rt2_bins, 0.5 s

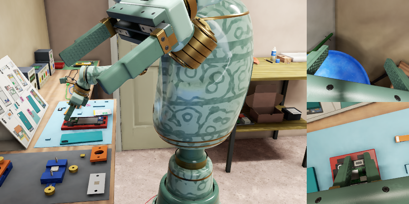R 525 -130 37, 49 9 -87, 17 -99 0, 24. L 203 610 451, 70 52 -50, 61 -79 2, 110. Base. Camera 113 918 531, 4 -93 -37, -100 -4 1

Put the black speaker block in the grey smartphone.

0 140 108 138 128 128 126 174 128 128 128 128 128 128 0 128 128 128
